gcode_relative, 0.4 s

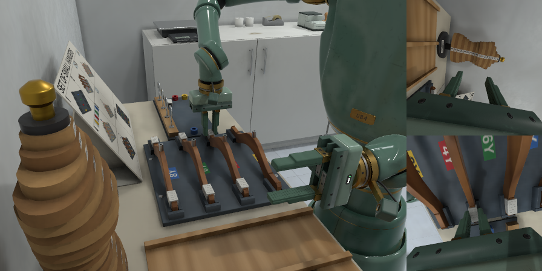R 362 -317 50, 1 0 -100, 94 -35 0, 17. L 540 78 189, 93 -36 0, 0 0 100, 52. Base. Camera 869 322 487, -53 -70 -49, -80 60 0

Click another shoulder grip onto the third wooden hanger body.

T1 G91 G1 X0.2 Y0.4 Z-10.4 A0.0 B0.0 C0.0 S8.9
